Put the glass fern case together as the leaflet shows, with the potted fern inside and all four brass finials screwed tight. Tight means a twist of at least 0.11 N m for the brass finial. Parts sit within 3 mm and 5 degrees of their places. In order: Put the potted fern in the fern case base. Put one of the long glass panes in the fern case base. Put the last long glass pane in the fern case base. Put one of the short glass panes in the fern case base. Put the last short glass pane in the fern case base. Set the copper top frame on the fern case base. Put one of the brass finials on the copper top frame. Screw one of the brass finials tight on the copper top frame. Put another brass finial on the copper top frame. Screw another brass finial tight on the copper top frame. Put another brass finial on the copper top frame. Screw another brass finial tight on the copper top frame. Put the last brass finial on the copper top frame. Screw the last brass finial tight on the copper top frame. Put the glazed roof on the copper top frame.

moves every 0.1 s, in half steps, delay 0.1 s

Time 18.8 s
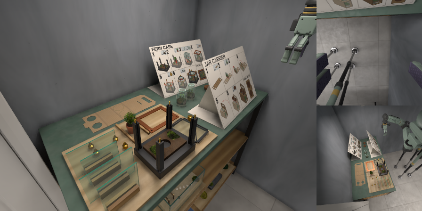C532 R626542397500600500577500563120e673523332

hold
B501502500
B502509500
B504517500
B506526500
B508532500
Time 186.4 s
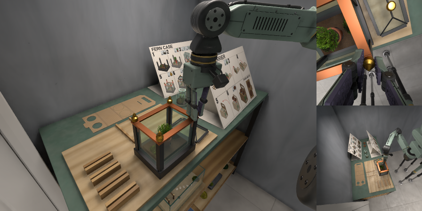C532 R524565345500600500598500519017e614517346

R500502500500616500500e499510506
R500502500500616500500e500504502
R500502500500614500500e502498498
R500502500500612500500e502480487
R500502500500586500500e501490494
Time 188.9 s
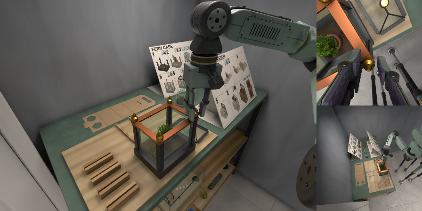C532 R524566345500600500595500532026e612527352

R500500500500384500500e498504502
R500500502500382500500e496504503
R498500500500382500500e498498500
R500500500500384500500e498500500
R500500500500382500500e497508505
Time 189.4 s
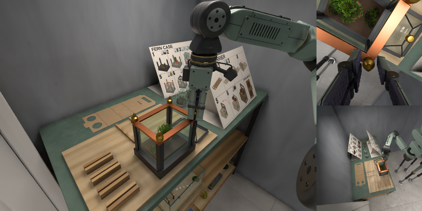C532 R524566345500600500520500598026e612526351

R500500500500382500500e498500500
R498500500502384500500e501488496
R500500500502380500500e500494498
R500500500500382500500e498504502
R500500498500386500500e500500500
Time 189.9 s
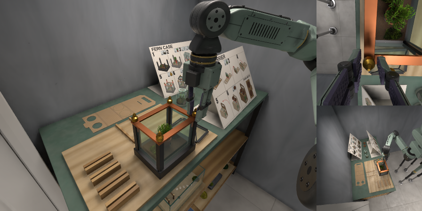C532 R524566345500600500424500565026e611526352

R500500498500384500500e501492496
R500500498500390500500e498504502
R500500500500408500500e497510505
R500500500500436500474e502496498
R500500500500466500500e505486493
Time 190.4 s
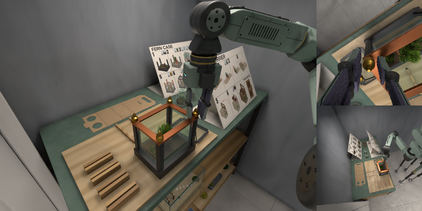C532 R524566345500600500403500474026e611527352

hold
hold
hold
hold
R500500500500504500500
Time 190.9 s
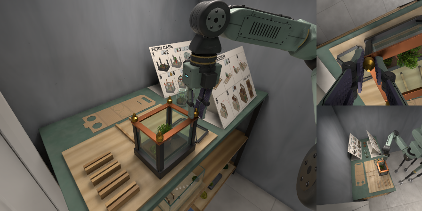C532 R524566345500600500405500469017e612525351

R500500502500522500500
R500500502500546500500e507474484
R500500502500578500500e510452469
R500502502500604500500e508466478
R500502502500616500500e504484489
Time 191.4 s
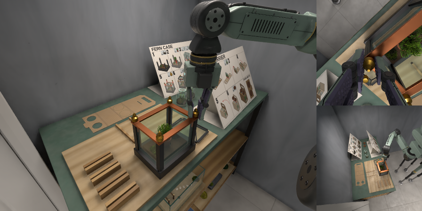C532 R524566345500600500401500510017e613520348

R500502502500618500500e502496498
R500502502500622500500e501496496
R500502502500622500500e500500500
R502502500500622500500e498506502
R502502500500620500500e500500500
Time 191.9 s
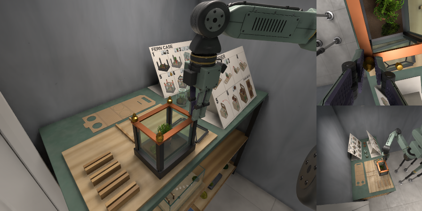C532 R524566345500600500472500596017e613518347

R502502500500620500500e500498498
R502502500500620500500e500500500
R502502500500620500500e500506502
R500502500500618500500e501496496
R500502500500622500500e501494496
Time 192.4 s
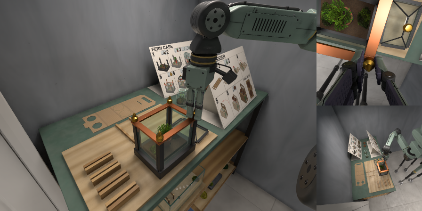C532 R524566345500600500572500570017e614518346

R500502500500620500500e500500500
R500502498500622500500e499508506
R500502498500620500500e501506504
R500502498500620500500e500504502
R500502500500620500500e501494496
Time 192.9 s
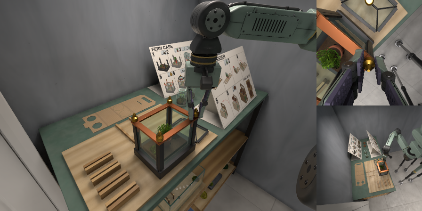C532 R524566345500600500595500469017e613518347

R500502500500620500500e503490493
R500502500500616500500e502484489
R498502500500592500500e502496498
R498502500500566500500e500502502
R500502500500536500500
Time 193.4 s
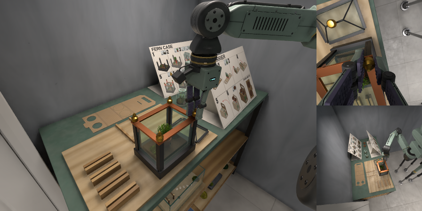C532 R524566345500600500540500408017e614516345

hold
hold
hold
R500502500500498500510
R500502500500498500509
hold
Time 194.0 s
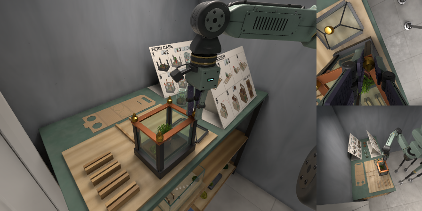C532 R524566345500600500530500405017e614516345

hold
hold
hold
R498500500500488500500
R498500500500468500500
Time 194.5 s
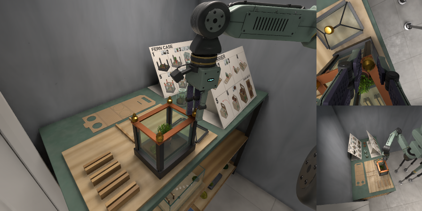C532 R524566345500600500532500405026e614517345

R500500500500438500500
R500500500500408500500
R500502502500388500500e489546527
R500502502500380500500e493528516
R500500500500382500500e499506504
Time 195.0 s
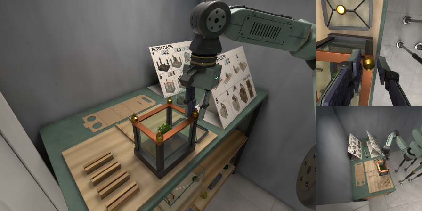C532 R524566345500600500587500451026e612527352

R500500498500382500500e500494498
R500500500500382500500e501492496
R500500500500380500500e498504502
R500500502500380500500e498504502
R500500500500380500500e500496498
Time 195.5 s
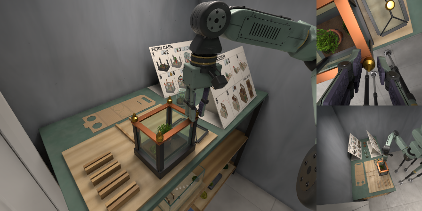C532 R524566345500600500585500553026e612527352

R500500500500380500500e499492496
R500500500500380500500e496504503
R498500500500382500500e498502502
R498500500500380500500e500498500
R500500500502380500500e502494498
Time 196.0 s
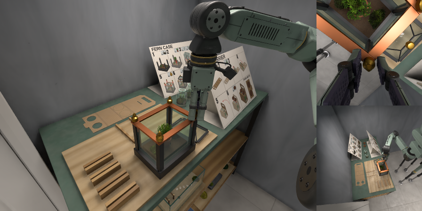C532 R524566345500600499503501600026e611527352

R500502500500380500500e500504502
R500500500500380500500e500500500
R500500500500380500500e502500500
R500500498500382500500e499506504
R500502498500380500500e500504502
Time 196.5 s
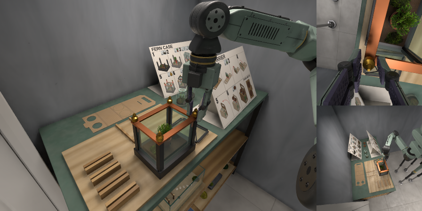C532 R524566345500600500408500540026e611527352

R500500500500396500500e503490493
R500500500500420500500e503494495
R500500500500450500474
R500500500500478500500
hold
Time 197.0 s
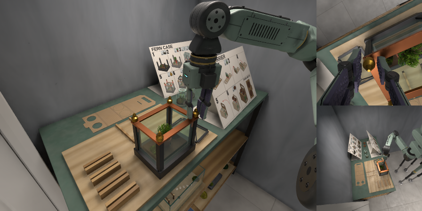C532 R524566345500600500405500469023e611527352

R500500500
hold
hold
hold
hold
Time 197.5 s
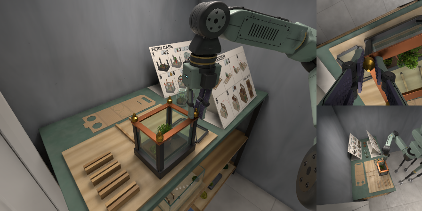C532 R524566345500600500405500469017e611527352

R500500500500512500500
R500500500500532500500e506480489
R500500500500562500500
R500500500500592500500e514444467
R500500500500612500500e511458473
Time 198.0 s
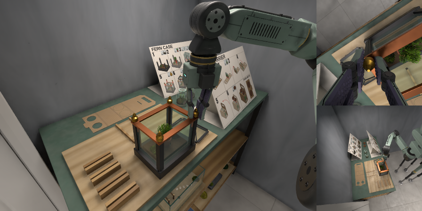C532 R524566345500600500400500501017e613520348

R500500500500616500500e506480487
R500500500500618500500e501494496
R500500500500620500500e502498500
R500500500500618500500e500502502
R500500500500620500500e501506504
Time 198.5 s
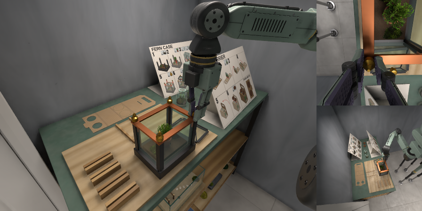C532 R524566345500600500451500587017e613518346

R500500500500622500500e502498498
R500500500500622500500e502498498
R500500500500622500500e500502500
R500500500500622500500e500504502
R500500500500618500500e500504502
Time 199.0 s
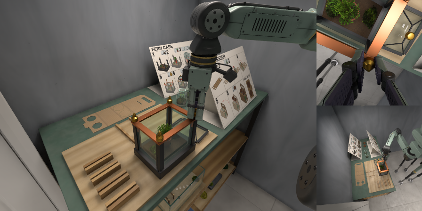C532 R524566345500600500555500584017e614518346

R500500500500620500500e502496498
R500502500500620500500e500496498
R500502500500622500500e498502502
R500502500500620500500e498502502
R500502500500618500500e498502500
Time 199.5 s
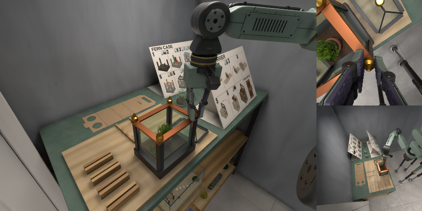C532 R524566345500600500600500501017e614518346

R500502500500622500500e499494496
R500502500500622500500e502484489
R500502500500606500500e500486492
R500502500500578500500e501492494
R500502500500550500500e500500500
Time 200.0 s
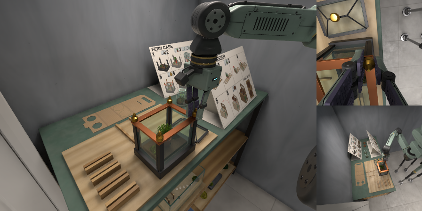C532 R524566345500600500545500411017e614515345

R500502500500522500500
hold
hold
R500502500500498500510
R500502500500498500509
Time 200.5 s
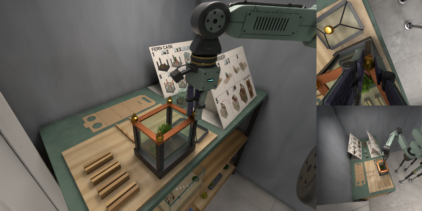C532 R524566345500600500530500405017e614515345

hold
hold
R500502502500496500500
R500502502500478500500
R500502500500454500500
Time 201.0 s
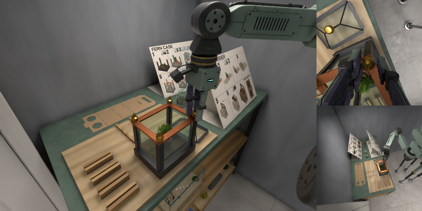C532 R524566345500600500531500405025e614516345

R500502500500422500500
R500502500500396498500
R500502500500382498500e487540525
R498502500500380498500e495506505
R500502498500378498500e498502502
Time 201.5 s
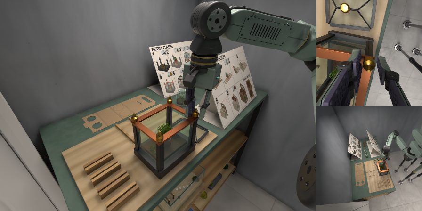C532 R524566345500600500586500449026e612526351

R500502498500382500500e498506502
R500502500500380500500e500500500
R500502500500378498500e502492498
R500502500500382498500e498500502
R500502500500380500500e498504502
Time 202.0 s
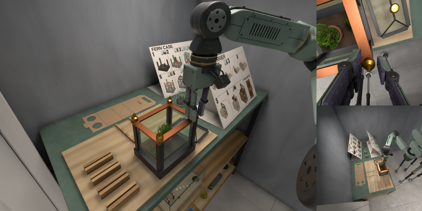C532 R524566345500600500585500553026e612526351

R500502500500382500500e500500500
R500502500502382500500e498500500
R500502500502378500500e498500500
R500502500500380500500e500496498
R500502500500380498500e502494498
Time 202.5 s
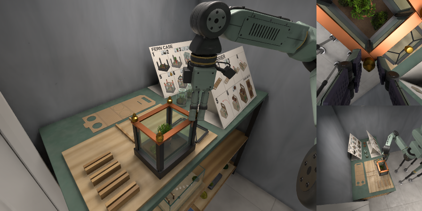C532 R524566345500600500482500598026e612527352

R500502500500380500500e498504502
R498502500500380500500e497508505
R498502500500378500500e498498500
R500502498500382500500e501492496
R500502498500384500500e500504502
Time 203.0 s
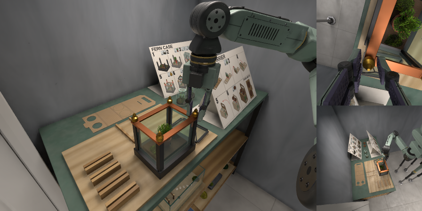C532 R524566345500600500405500531026e611526351

R500502498500406500500e502496498
R500502500500432500474e502496498
R502502500500464500500
hold
hold
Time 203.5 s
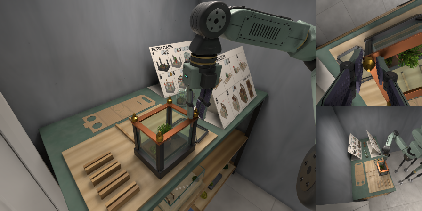C532 R524566345499600500405499469018e612527352

R500502500
hold
R500502500500504498500
R500502500500520498500
R500502502500544500500e507474484
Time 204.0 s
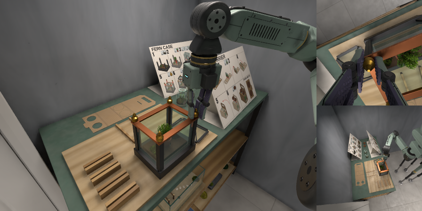C532 R524566345500600500404500471017e612526351

R500502502500576500500
R500502502500604500500e509458474
R500502502500616500500e504470481
R500502502500616498500e502486491
R500502502500618498500e500498500
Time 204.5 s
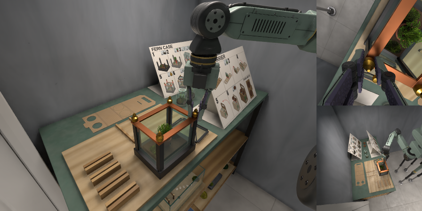C532 R524566345500600500408500539017e613518347

R502502502500618500500e499508504
R502502500500616500500e500498498
R502502500500616500500e500498498
R502502500500618500500e500498498
R502502500500616500500e499506504
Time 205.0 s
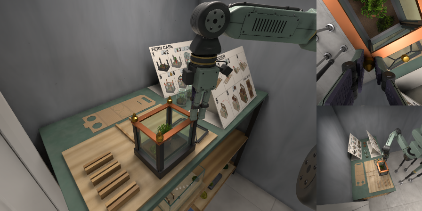C532 R524566345500600500489500599017e614518346

R500502500500618500500e500498500
R500502500500618500500e500496498
R500502500500616500500e502500498
R500502500500616500500e501508504
R500502500500616500500e502500500
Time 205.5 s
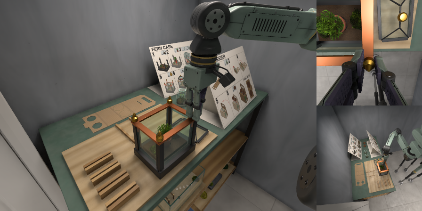C532 R524566345500600500582500558017e614518346

R500502500500614500500e502496498
R500502500500602500500e501508504
R500502500500588500500e502504502
R500502500500576500500e500502502
R500502500500570500500e500500500
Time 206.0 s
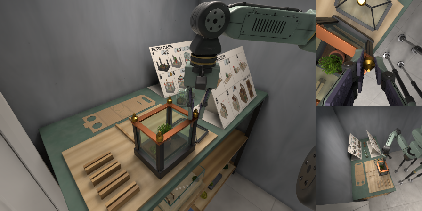C532 R524566345500600500592500461017e614518346

R500502500500566500500
R500502500500566500500e503478485
R500502500500564500500e501494496
R500502500500562500500e502496498
R500502500500558500500e501494496
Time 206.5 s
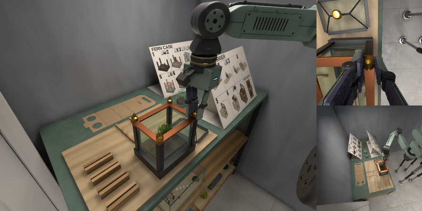C532 R524566345500600500555500417017e614516345

R502502500500548500500e499508504
R502502500500528500500
hold
hold
R500502500500502498513
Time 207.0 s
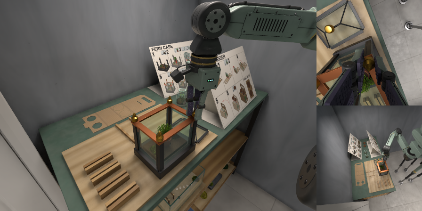C532 R524566345499600500532500405017e614517346

hold
hold
R502502502
R500502502500500500500
hold
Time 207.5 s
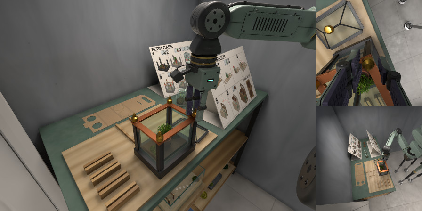C532 R524566345500600500530500405029e614517346

hold
hold
R500488502
R501470504
R503446516500494500500
R504436532500488500508
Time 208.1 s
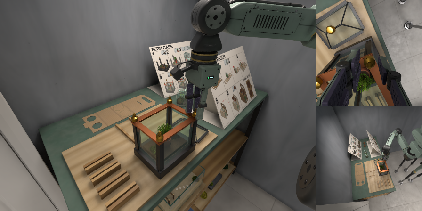C532 R524562345500600500531500405030e613515345

R506464564500478500500
R509504588500470500500
R510538596500470500500
R511558586500472498500
R508578560502478500500
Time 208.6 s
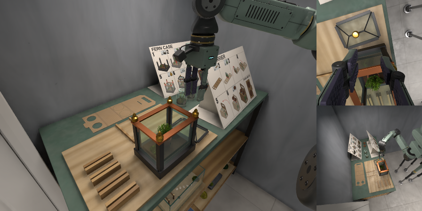C532 R526558362499600499548500412038e612521349

R503588536502486500500
R501572516
R501548504
R500522500
R500508500
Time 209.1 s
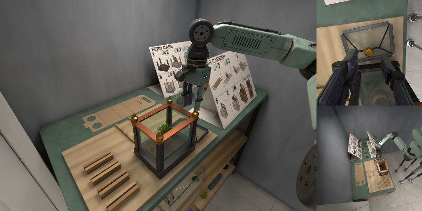C532 R527576371500600499557499418038e613534353

hold
hold
R500512500
R498526498e504506499
R498542498
